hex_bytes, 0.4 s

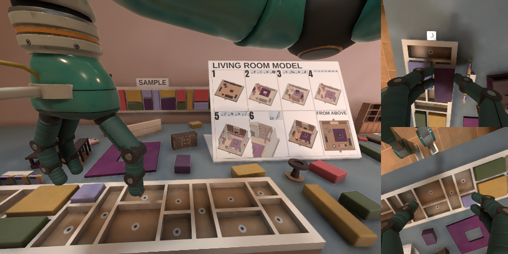R -125 126 151, -2 100 1, -97 -2 24, 95, tips 0 -57 146, 12 56 146, -12 55 146. L -441 152 193, 0 100 -9, -4 9 100, 30, tips 0 24 145, 12 -24 146, -12 -24 146. Base. Camera 229, 0 33 94, 100 0 0

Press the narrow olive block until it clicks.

5AF31E7EE806807AC63DA800800800800800800800800800800800800800800800DFF800800800800800800800800800800800800
